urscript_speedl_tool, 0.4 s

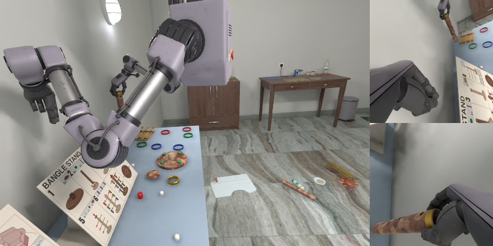R -461 281 1338, -24 94 25, -71 1 -71, 33, tips 14 23 124, 23 71 125, 5 71 125, -11 40 59, -27 37 54. L -465 208 660, 0 100 0, 48 0 -88, 0, tips 13 -39 124, 20 -48 125, 5 -49 125, -12 -41 61, -27 -39 55. Base. Camera 1380, -3 36 93, 100 7 0

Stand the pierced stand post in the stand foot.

speedl(in_tool([0.073, -0.074, -0.083, 0.24, 0.01, 0.59]), a=5) # right
rq_move(205) # right
set_thumb([0.000, 0.000, 0.000]) # right
set_index([0.000, 0.000, 0.000]) # right
set_middle([0.000, 0.000, 0.000]) # right
set_ring([0.000, 0.002, -0.004]) # right
set_little([-0.001, 0.004, -0.009]) # right
speedl(in_tool([0.000, 0.000, 0.000, 0.00, 0.00, 0.00]), a=5) # left
rq_move(255) # left
set_thumb([0.000, 0.000, 0.000]) # left
set_index([0.000, 0.000, 0.000]) # left
set_middle([0.000, 0.000, 0.000]) # left
set_ring([0.000, 0.000, 0.000]) # left
set_little([0.000, 0.000, 0.000]) # left
set_base([0.000, 0.000, 0.000])
